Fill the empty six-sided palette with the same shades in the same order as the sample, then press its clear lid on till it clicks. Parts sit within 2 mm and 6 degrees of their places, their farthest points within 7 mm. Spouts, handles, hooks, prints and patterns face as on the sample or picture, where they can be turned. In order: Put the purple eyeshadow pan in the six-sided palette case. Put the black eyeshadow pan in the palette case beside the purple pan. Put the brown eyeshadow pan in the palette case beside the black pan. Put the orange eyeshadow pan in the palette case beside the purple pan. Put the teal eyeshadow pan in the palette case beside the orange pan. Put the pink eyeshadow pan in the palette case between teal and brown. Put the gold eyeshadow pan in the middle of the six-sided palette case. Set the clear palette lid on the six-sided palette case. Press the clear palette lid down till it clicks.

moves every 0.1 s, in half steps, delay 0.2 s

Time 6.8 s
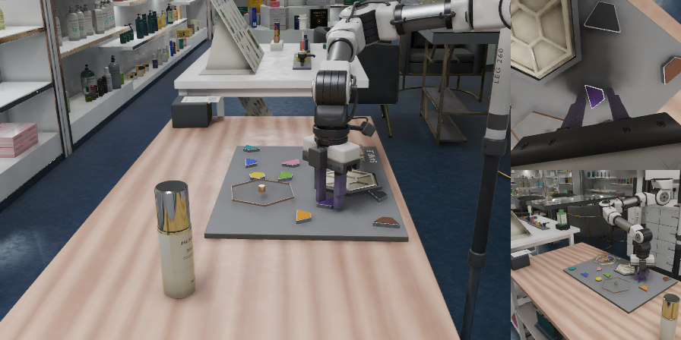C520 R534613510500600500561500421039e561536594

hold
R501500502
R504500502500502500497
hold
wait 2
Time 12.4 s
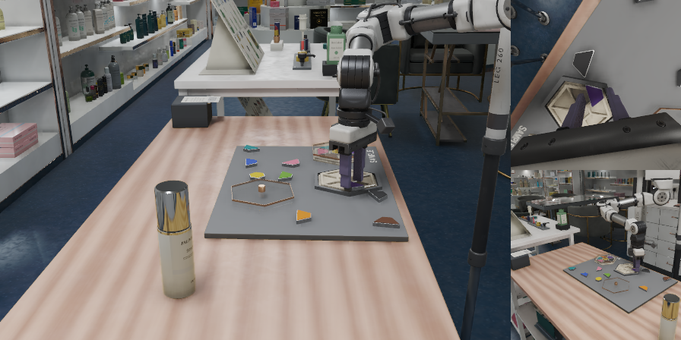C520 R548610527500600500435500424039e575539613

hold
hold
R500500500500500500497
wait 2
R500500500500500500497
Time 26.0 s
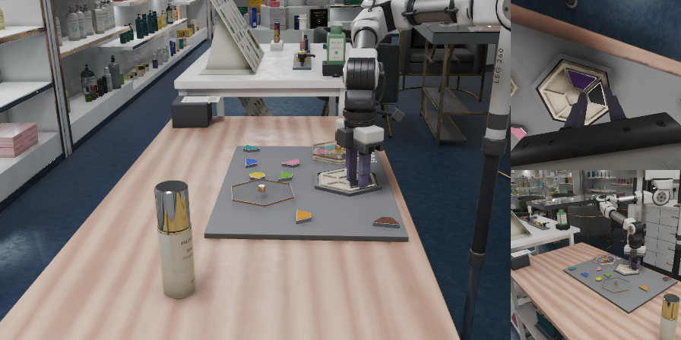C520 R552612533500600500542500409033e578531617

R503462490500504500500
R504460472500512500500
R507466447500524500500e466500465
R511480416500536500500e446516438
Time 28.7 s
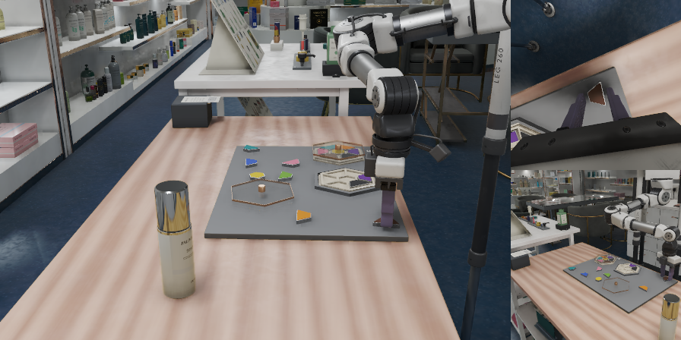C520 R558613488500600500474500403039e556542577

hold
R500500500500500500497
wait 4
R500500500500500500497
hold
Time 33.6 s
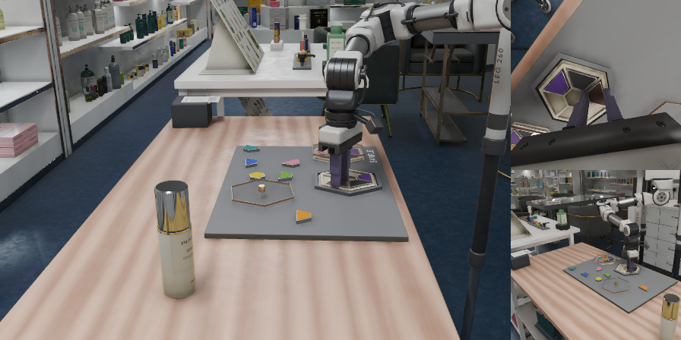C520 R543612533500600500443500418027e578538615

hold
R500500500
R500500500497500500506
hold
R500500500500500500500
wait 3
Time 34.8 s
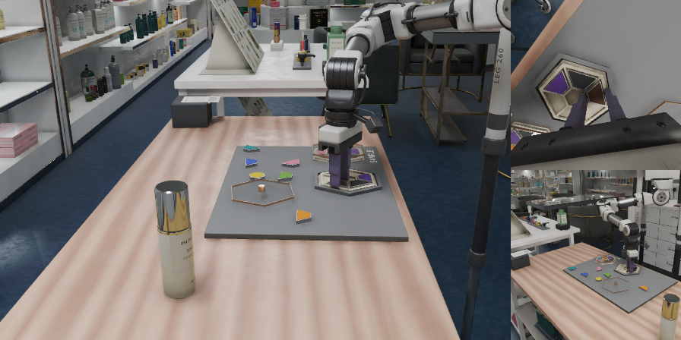C520 R543611533500600500443500418033e578538616

R486458475500518500500e482496483
R474466452500536500500e464500462
R460480430500554500500
R448496412500568500500
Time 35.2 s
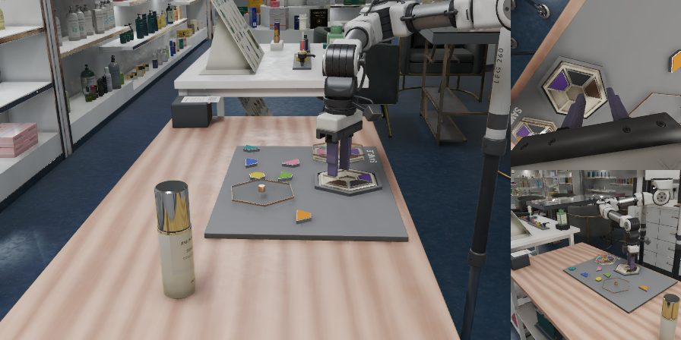C520 R541604530500600500436500423039e577537615

R441508399500578500500
R440514395500582500500
R445516401498576501500
R451516416498566501500
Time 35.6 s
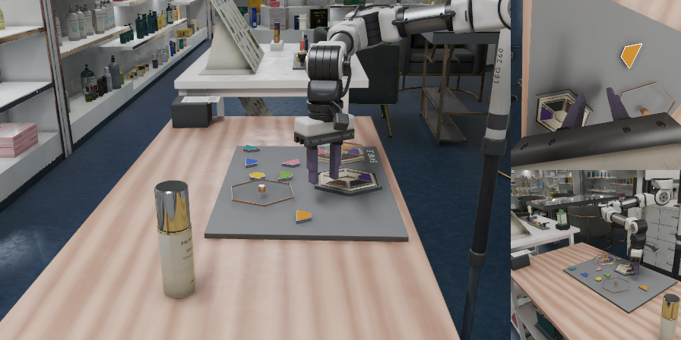C520 R530603512500600500408500461039e565538599

R464514439498548501500
R478512464500528500500
R488508484501512502500
hold
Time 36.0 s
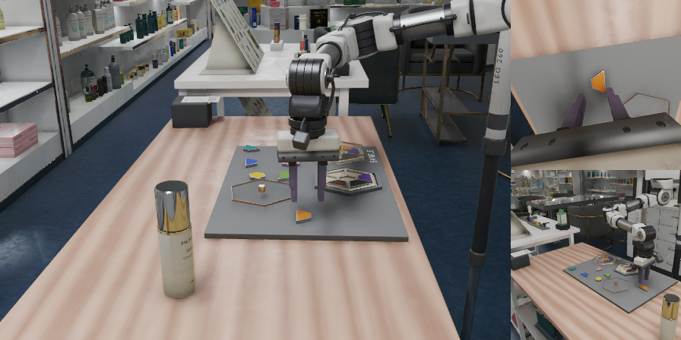C520 R522606497500600500400500501039e557542582

hold
R501500502498500501500
hold
hold
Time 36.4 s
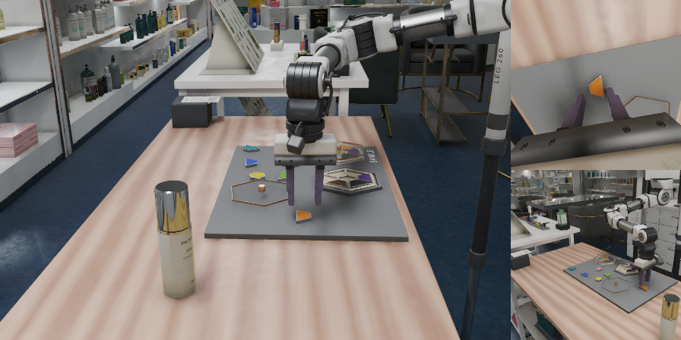C520 R521607496500600500400500504039e556542579

hold
R499510496500504500500
R498518494502508499500
R498524494502508499500e502520489
R498524497500506500500
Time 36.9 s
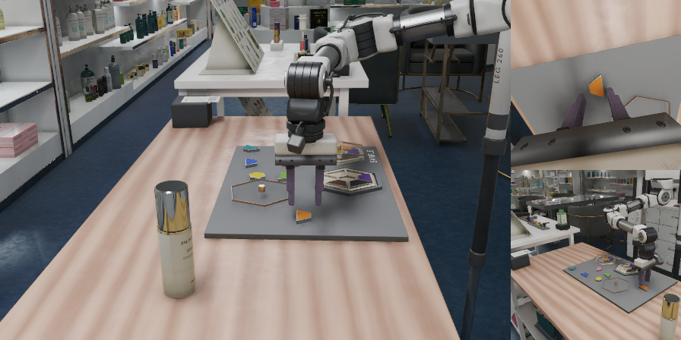C520 R521607496499600500400499505039e556542579

R499522498
R500514500
R500508500
R500502500
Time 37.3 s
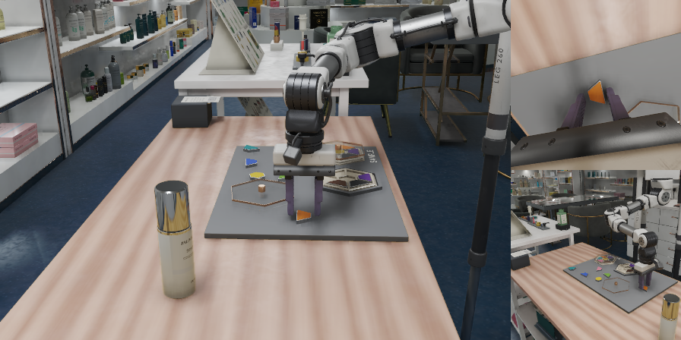C520 R520612495500600500400500510039e557546578

hold
hold
R500500500500500500497
hold
hold
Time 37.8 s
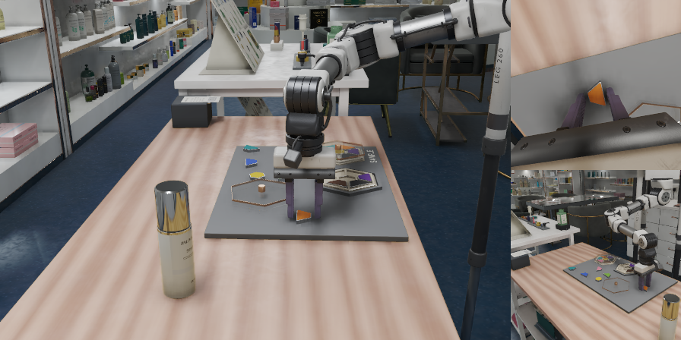C520 R520613495500600500400500510039e557546578

R500500500500500500497
hold
R500500500500500500497
hold
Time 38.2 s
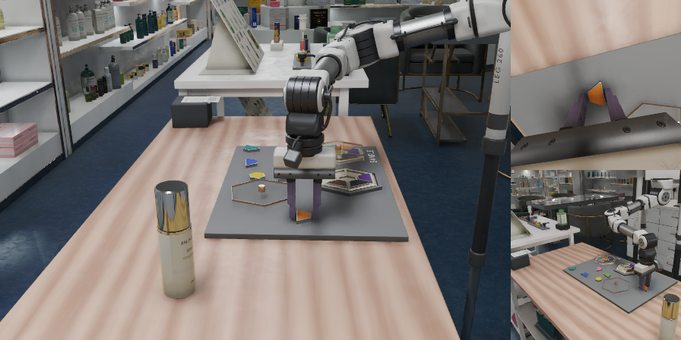C520 R520613495500600500400500510033e557546578

R500500500500500500497
hold
R500500500500500500497
hold
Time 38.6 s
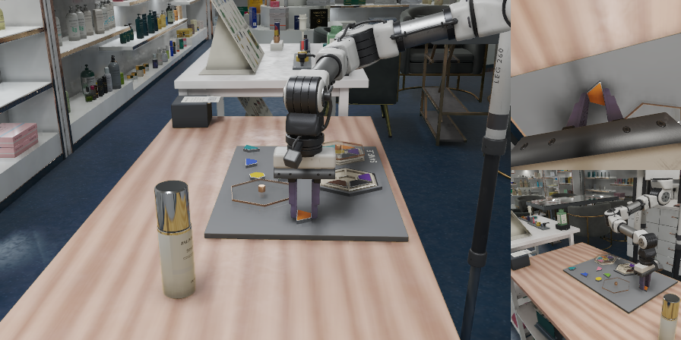C520 R520613495500600500400500510027e557546578

R500500500500500500497
R500494500500500500497
R500482500
R501468502500502500500
R505458506500508500500
R511456522500524500497
R524460542500546500500
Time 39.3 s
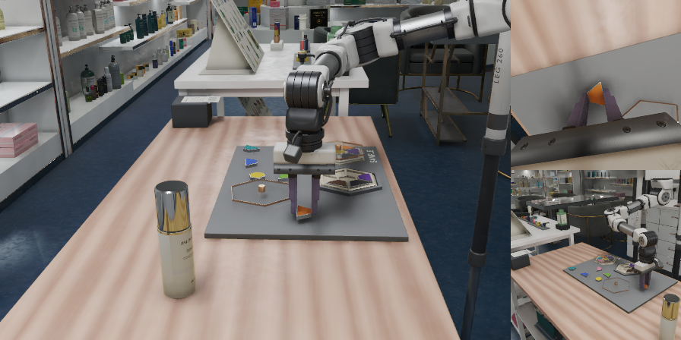C520 R520610495500600500401500510027e556545578

R538474564499570498500
R550488582499590498500
R556498593502604499500e555532589
R558502596502608499500
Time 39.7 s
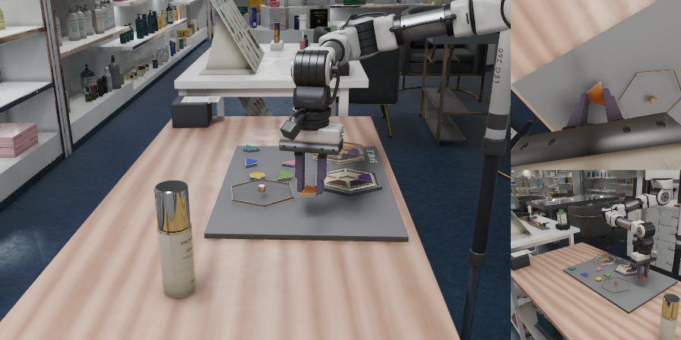C520 R525602502499600500408500538027e559543587

R558502596502610499500
R559502598500610500500
R561502597500608500500
R558504596502608499500e589512581
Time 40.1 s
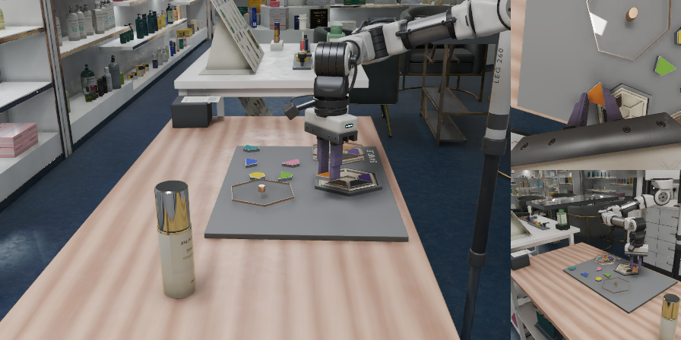C520 R538602524499600500466500594027e576550609

R555510589500600497500e585500569
R546514578500586497500
R535516556502564499500
R520514533502538499500
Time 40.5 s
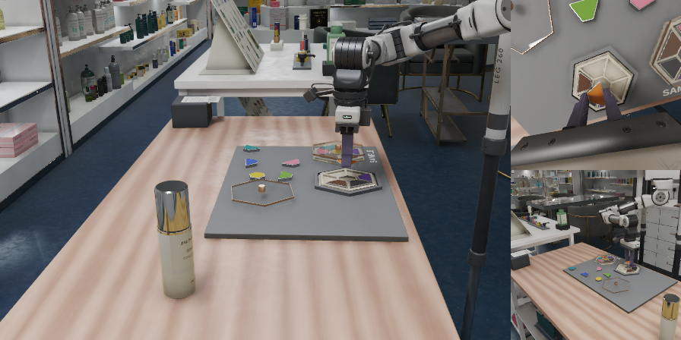C520 R548603540499600500529500596027e590552621

R509512516502516499500
R502510506500506500500
hold
R500504500
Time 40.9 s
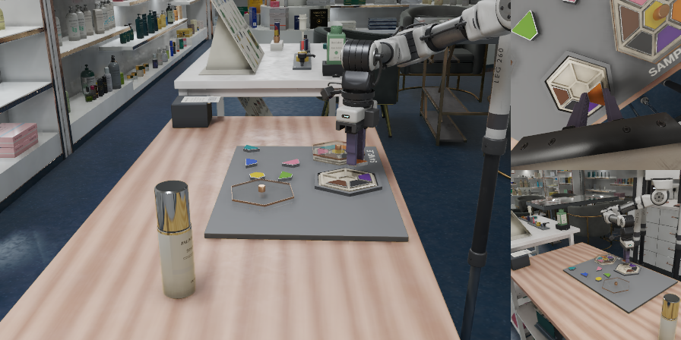C520 R553606548500600500557500582027e600555626

hold
hold
hold
hold
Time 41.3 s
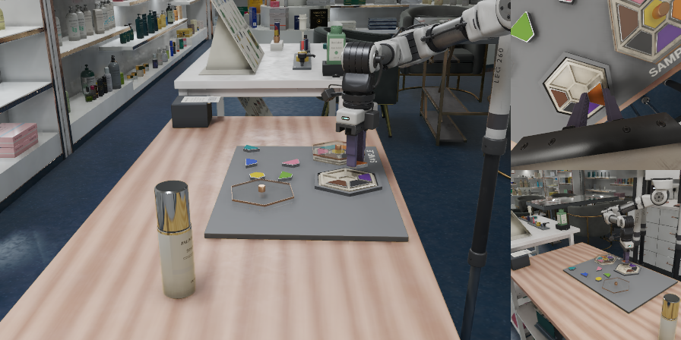C520 R553607549500600500558500582027e600555626

R498506501
R498514501500498500500
R498518501
R498518501
R498516501
R500514500
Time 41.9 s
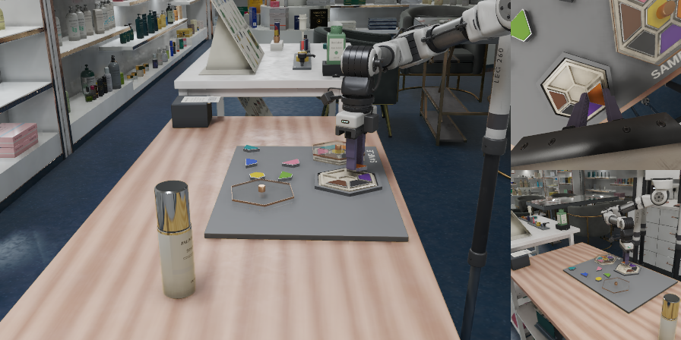C520 R553609549500600500557500582027e600555626

R500510500
R500506500
R500504500
hold
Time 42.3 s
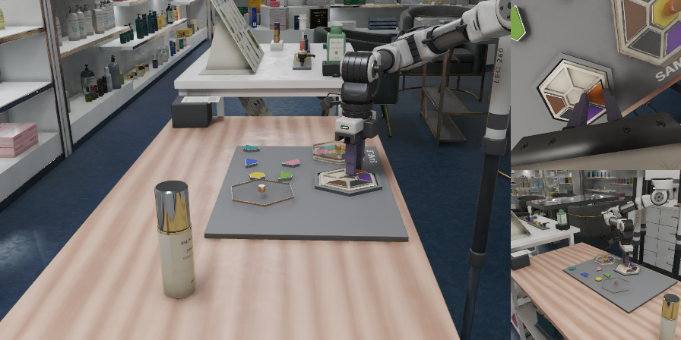C520 R553612549500600500557500582027e601556626

hold
hold
hold
R500500500500500500506
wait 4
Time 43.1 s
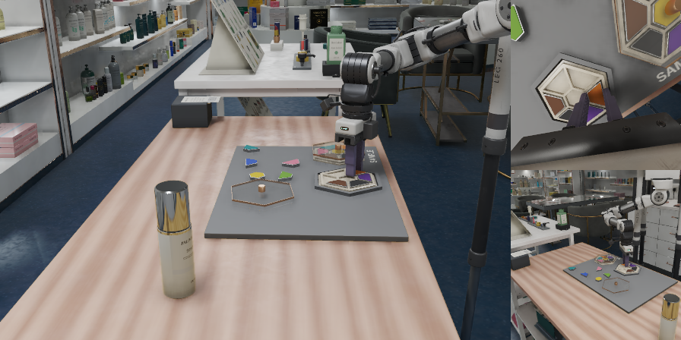C520 R553612549500600500557500582027e601557626

hold
R500498500
R500488500
R500478500500500500506
R495466504
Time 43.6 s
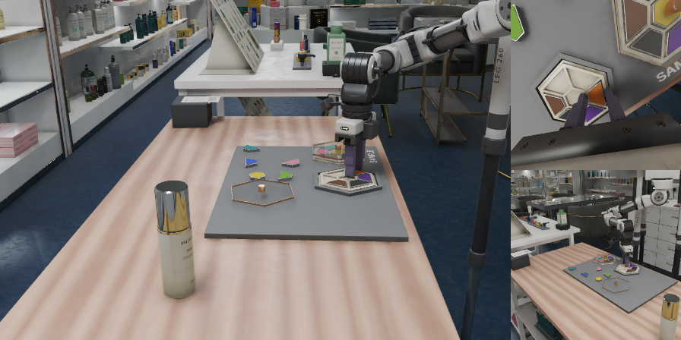C520 R553612549500600500557500582033e601557626

R487460512
R466462531500502500500
R443470551500504500500e500482507
R419484572500506500500
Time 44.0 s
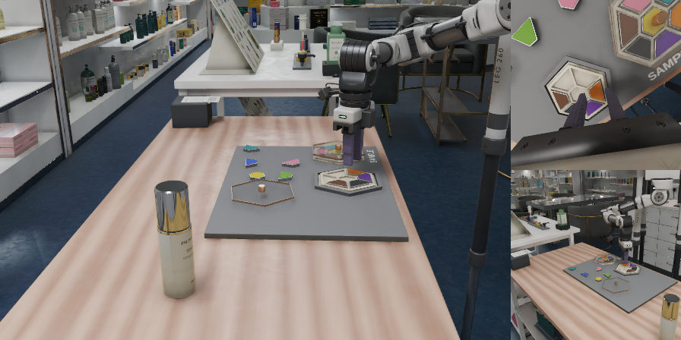C520 R551605550500600500557500582039e600554626

R404494585500508500500
R395500593500508500500
R393500594500508500500
R393504594500508500500
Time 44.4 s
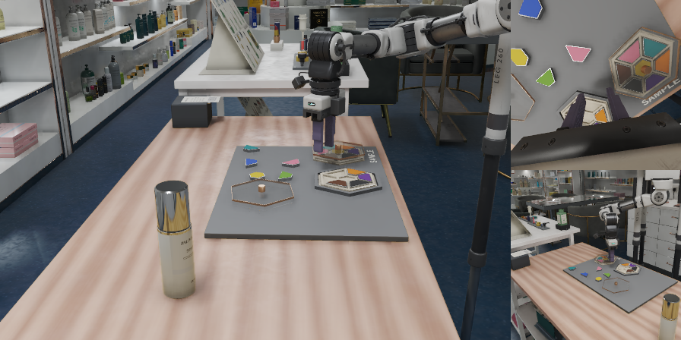C520 R535602565500600500561500580039e600550628

R393508594501508502500
R396514594501506502500e460492477
R398518590501506502500
R410518581501506502500
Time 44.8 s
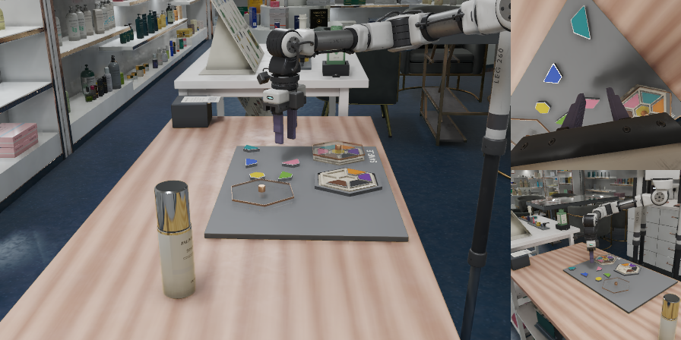C520 R511603586501600500565500576039e592545625

R427516566501506502500
R450514543
R473510523501502502500
R489506508
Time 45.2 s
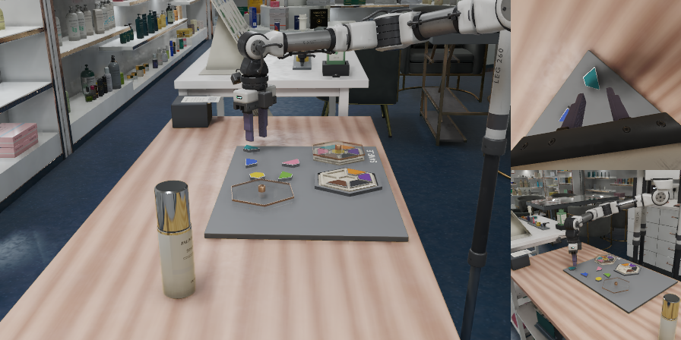C520 R496606600501600499568500573039e584544619

hold
R499502498
hold
hold
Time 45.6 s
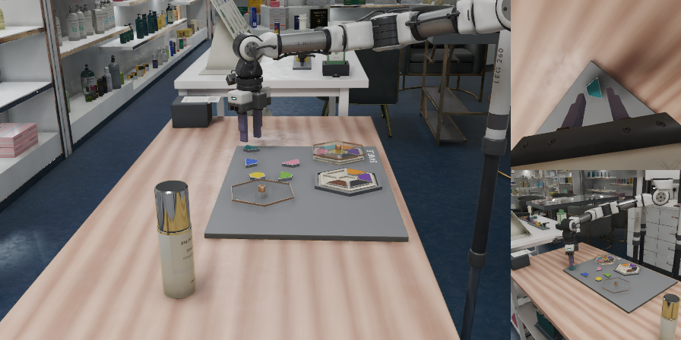C520 R494607601500600500568500573039e583544619

hold
R497508500
R493516498500502500500
R493524498
R496526498
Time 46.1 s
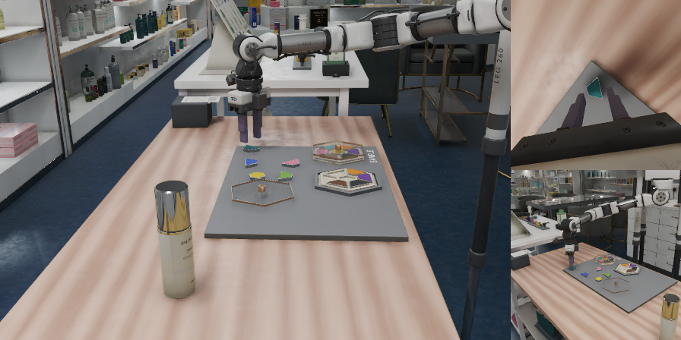C520 R494608601500600500568500573039e582544618

R499522498
R500514500
R500506500
hold
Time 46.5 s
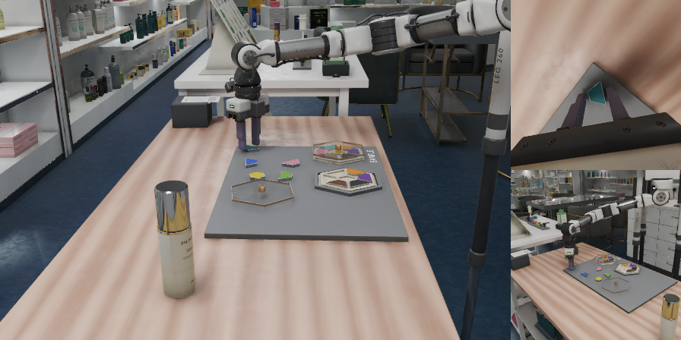C520 R493612600500600500569500573039e582546617

hold
R500500500500500500497
hold
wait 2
R500500500500500500497
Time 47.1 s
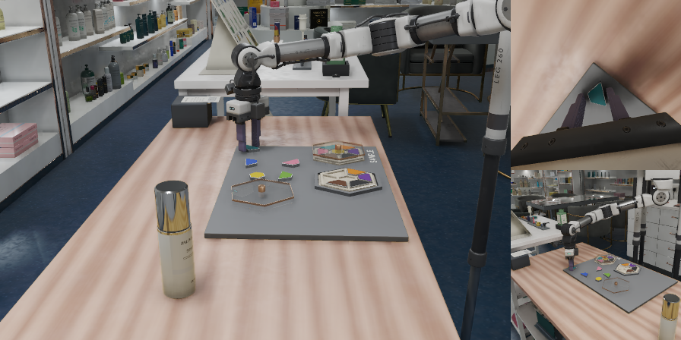C520 R493613600500600500569500573037e582546617

hold
R500500500500500500497
hold
R500500500500500500497
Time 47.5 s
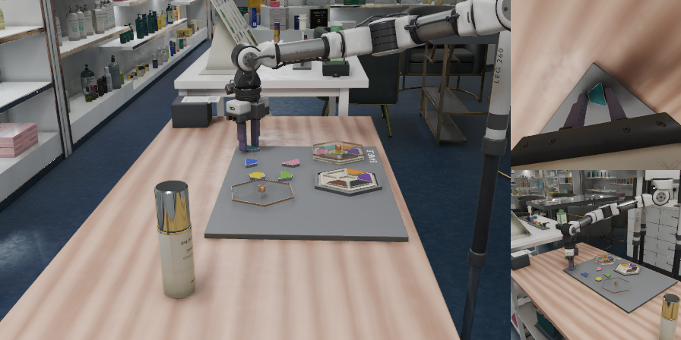C520 R493613600500600500569500573031e582546617

hold
R500500500500500500497
hold
R500498500500500500497
R500490500
R502476499500500500497
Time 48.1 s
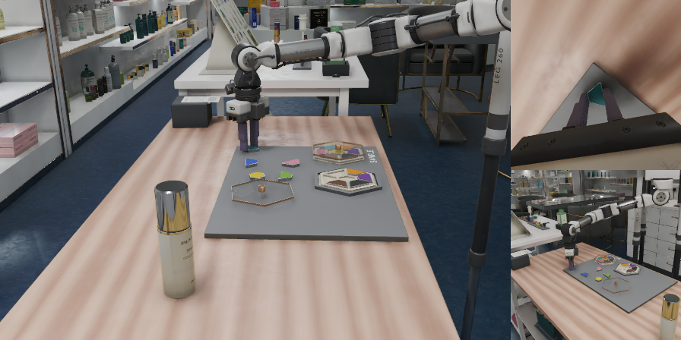C520 R493613600500600500569500573027e582546617

R505462496500498500500
R512454489500492500500
R528456471500480500500
R548466451500466500500
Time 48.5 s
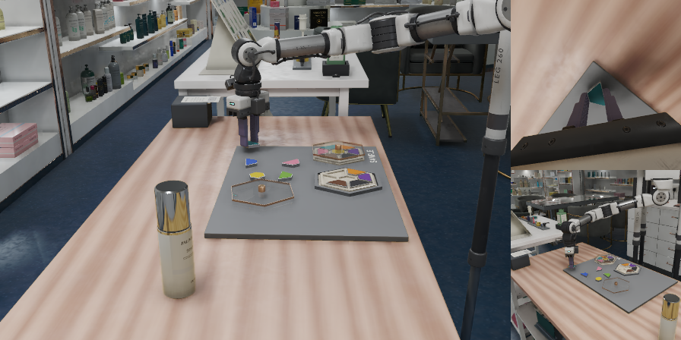C520 R493609600500600500568500573027e582544618

R570482430500452500500
R583494417500444500500
R589500409499440498500e537514522
R591500408499438498500e529514515
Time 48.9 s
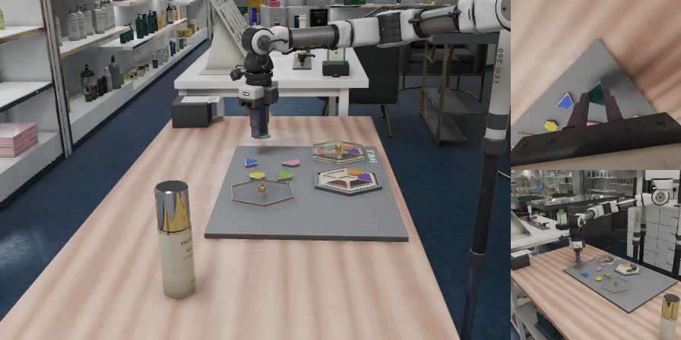C520 R502602591499600500551500586027e587542623

R593502407499436498500
R594502409500436500500
R593504407499438498500
R589508409500440497500
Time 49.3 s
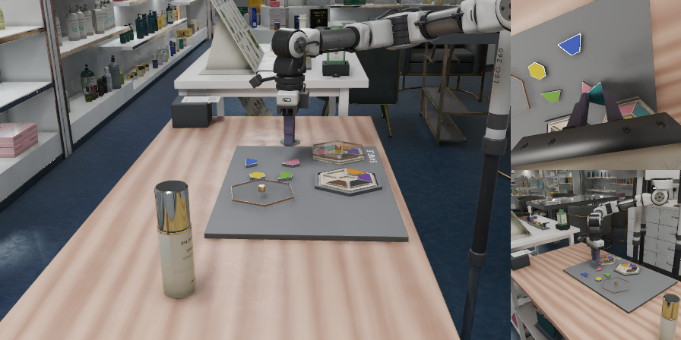C520 R520602573499600500511500599027e594544626

R578512421500446497500
R564514436500456500500e491510492
R541514459499472498500e495514494
R523514477499486498500
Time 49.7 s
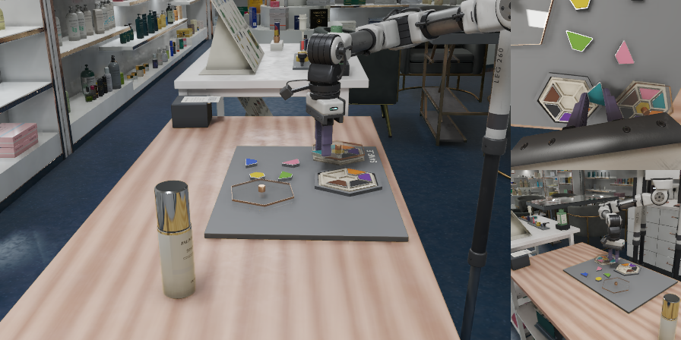C520 R538603556500600501470499596027e594544627

R507512492499494498500
R502510496
hold
R500502500
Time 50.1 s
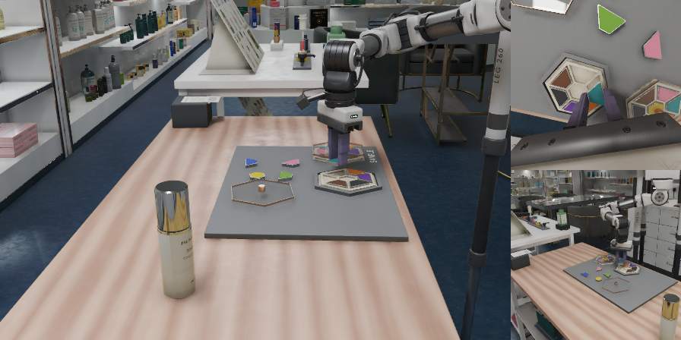C520 R544606550500600500458500591027e593546626

hold
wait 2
R500506500
R499514498
R499518498
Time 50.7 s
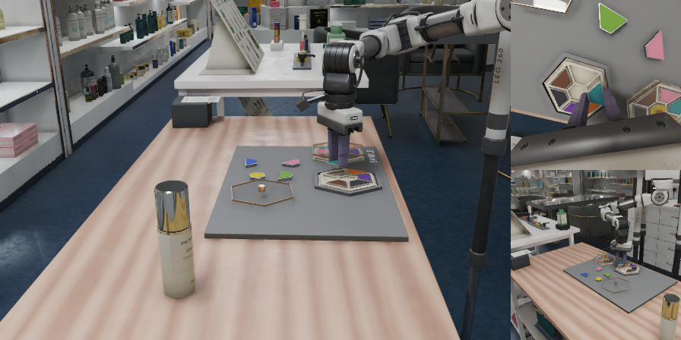C520 R544607550500600500457500590027e593546626

R500518500501500502500
R500516500
R500514500
R500510500
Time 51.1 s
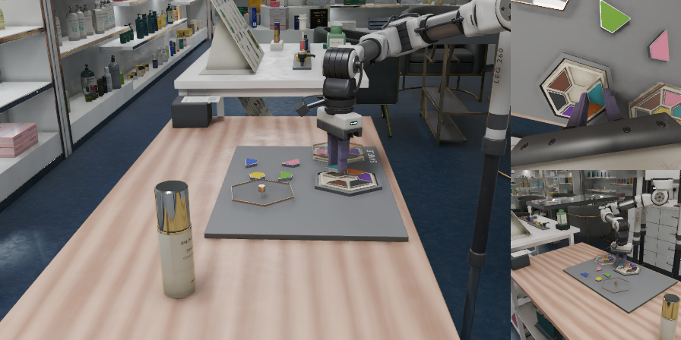C520 R544610549500600500457500590027e593548625

R500508500
hold
hold
hold
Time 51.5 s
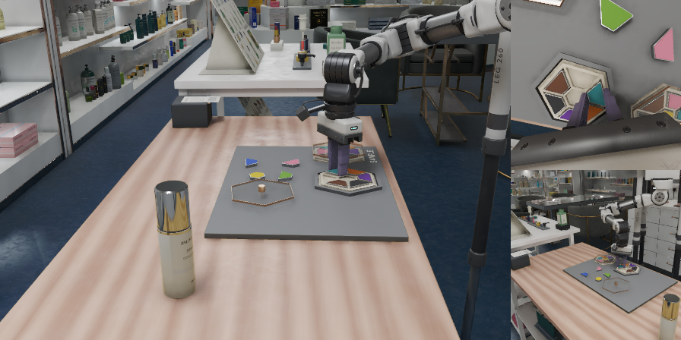C520 R544612549500600500457500590027e594548625

hold
hold
R500500500500500500506
hold
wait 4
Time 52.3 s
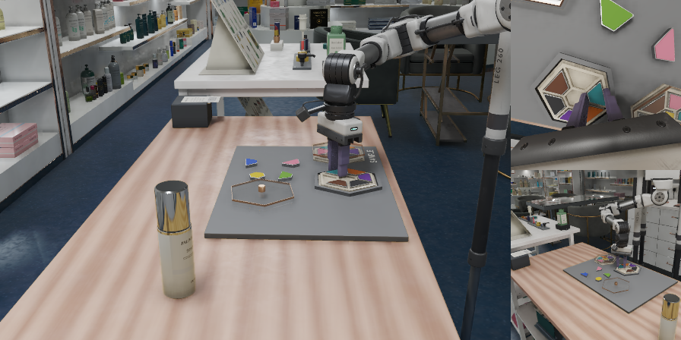C520 R544612549500600500457500590033e594549625

R500494500
R500484500
R498472504500498500506
R493460508
R479460519500496500500
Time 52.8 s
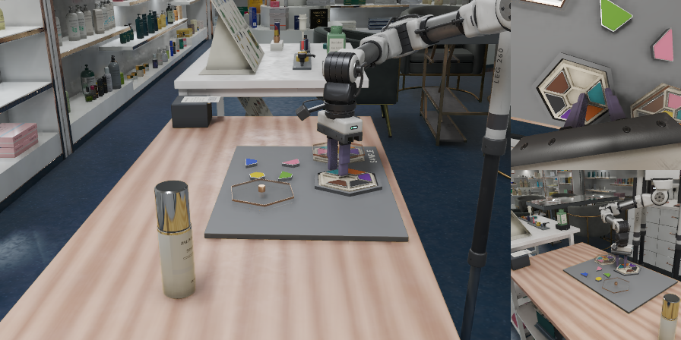C520 R544611549500600500457500590033e593548625

R459470536500494500500
R440488556500490500500e505488506
R425504570500488500500
R420514570500488500500
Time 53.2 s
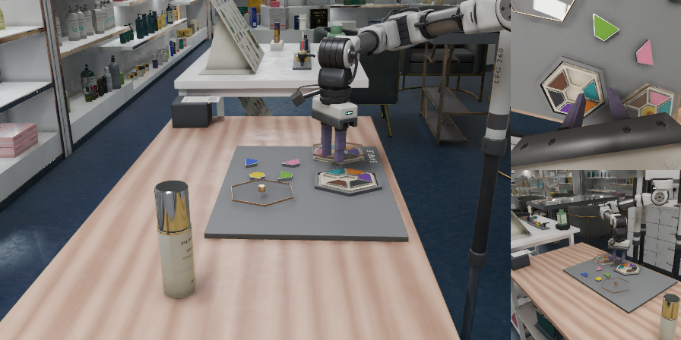C520 R538603555500600500454499589039e593543627

R427516566500488500500
R446514548500490500500
R469510529
R487506512
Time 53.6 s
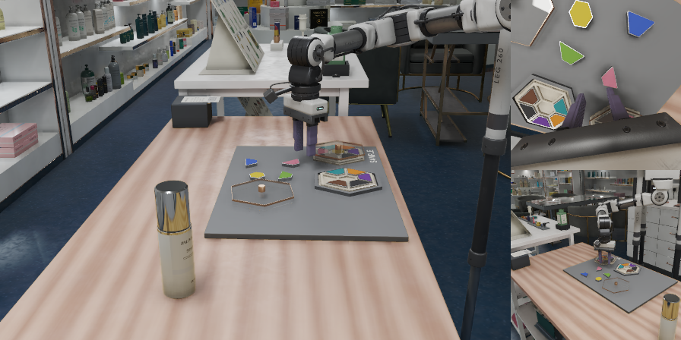C520 R525605567500600500448500585039e593542626

R495504504
hold
hold
hold
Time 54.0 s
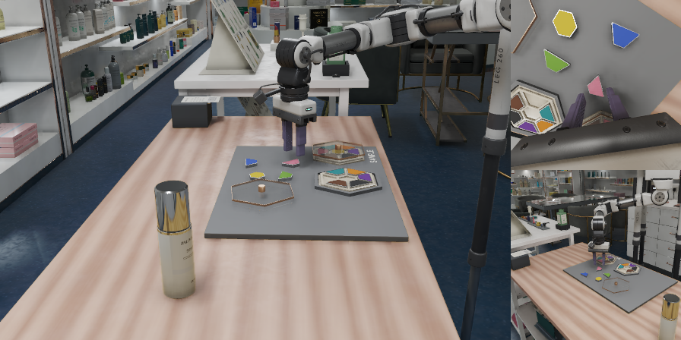C520 R520607571500600500446500584039e592542626

hold
R498508497
R495518496500498500500
R495524496
R496524498
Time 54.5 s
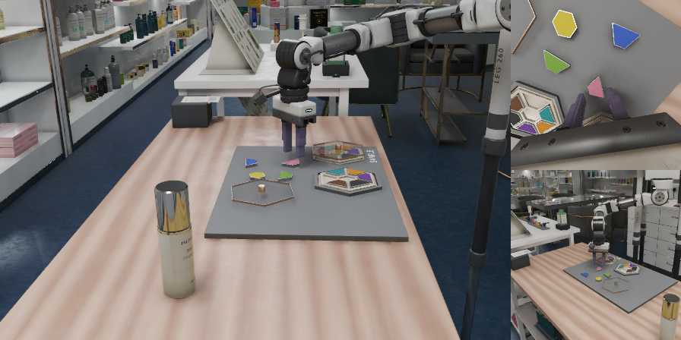C520 R520608570500600500446500584039e592542626

R499520498
R499516498
hold
hold
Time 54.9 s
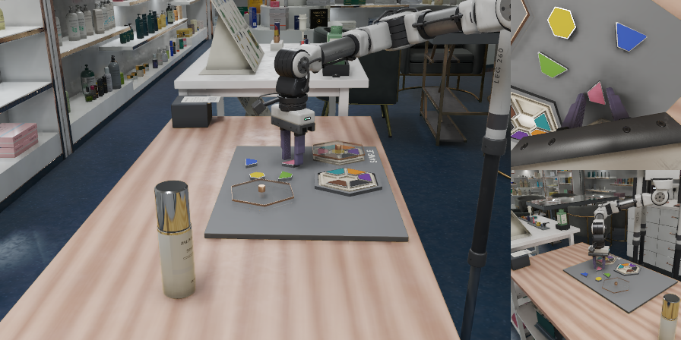C520 R519613570500600500445500584039e591544625

hold
R500500500500500500497
hold
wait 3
R500500500500500500497
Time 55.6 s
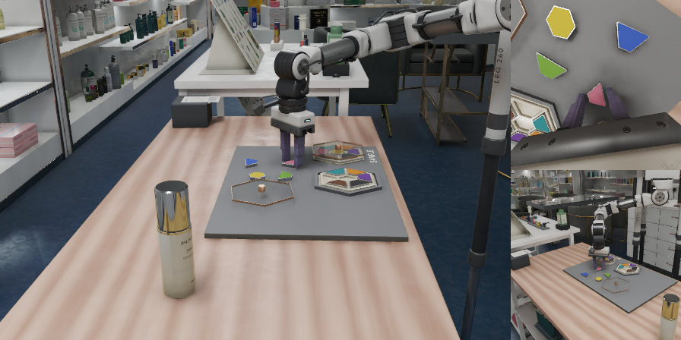C520 R519613570500600500445500584039e591544624

hold
R500500500500500500497
hold
R500500500500500500497
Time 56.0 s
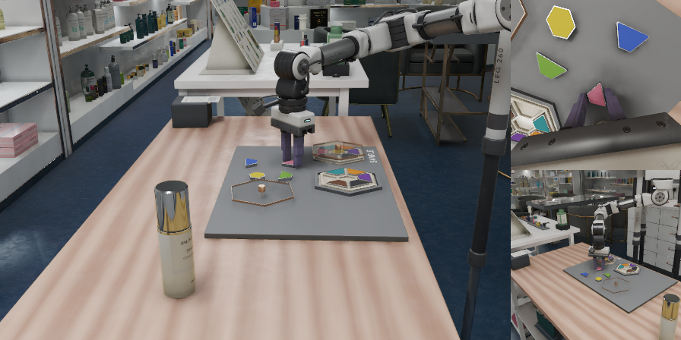C520 R519613570500600500445500584033e591544624

hold
R500500500500500500497
hold
R500500500500500500497
R500498500
R500488500500500500497
R502476499
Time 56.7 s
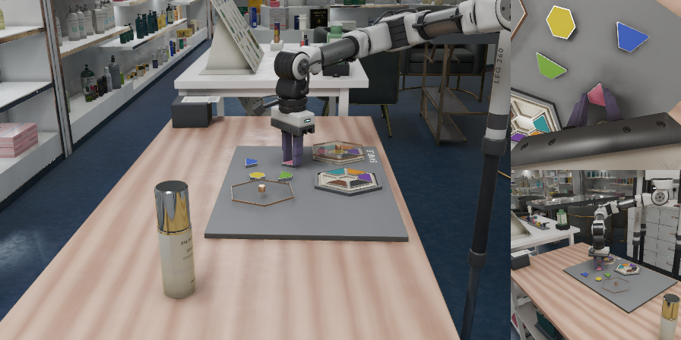C520 R519613570500600500445500584027e591544624

R504462495500496500500
R510456487500486500500e502484506
R523458465500466500500
R540468440500444500500
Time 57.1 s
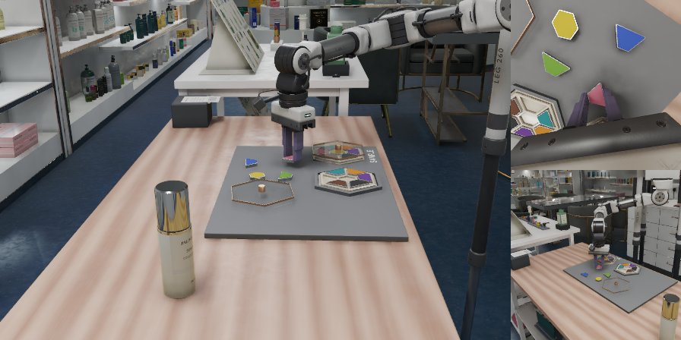C520 R520609569500600500444500583027e591542625

R557484416500422500500
R566500405500410500500
R563510407500414500500
R552514423500430500500e473506478
